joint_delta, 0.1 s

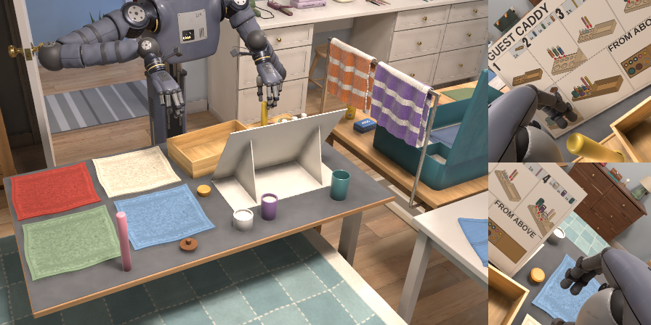R joints 41 78 -43 141 44 -74 64, 441 -277 232, 14 0 -99, 99 -2 14, 36, tips 15 21 124, 24 72 126, 7 73 126, -10 40 66, -22 39 59. L joints 36 15 -37 122 16 -108 39, 494 70 198, 1 -2 -100, -99 12 -1, 50, tips 14 -14 124, 24 -79 126, 6 -79 125, -10 -40 66, -21 -39 59. Torso joints 731. Base. Camera 1792 -1029 1004, -67 52 -53, 60 80 3

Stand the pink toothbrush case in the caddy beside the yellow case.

Rt500500500i500501500m500500500r500500500l500500500 L525489512502513469497501t500500500i500500500m500500500r500500500l500500499 B500500500
